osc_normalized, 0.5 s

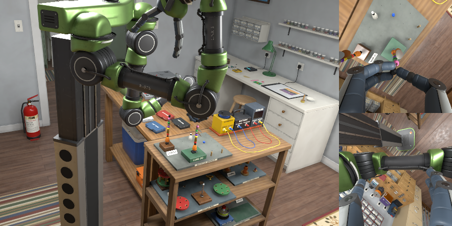R 307 -206 1678, -37 -2 -93, 93 -1 -37, 126, tips 0 -75 145, 12 74 147, -12 74 147. L 379 425 1110, 8 7 -99, 97 -25 6, 2, tips 0 10 129, 12 -9 130, -12 -11 130. Base. Camera 586 -1089 1884, -22 87 -44, 96 28 8

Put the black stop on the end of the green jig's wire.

[0.001, 0.000, 0.000, 0.000, 0.000, 0.000, -1.00, 0.000, 0.000, 0.000, 0.000, 0.000, 0.000, 0.000, 0.000, 0.000, 0.046, 0.005, -0.046, -0.014, 0.086, 0.000, 1.00, 0.000, 0.000, 0.000, 0.000, 0.000, 0.000, 0.000, 0.000, 0.000, 0.000, 0.000, 0.000]
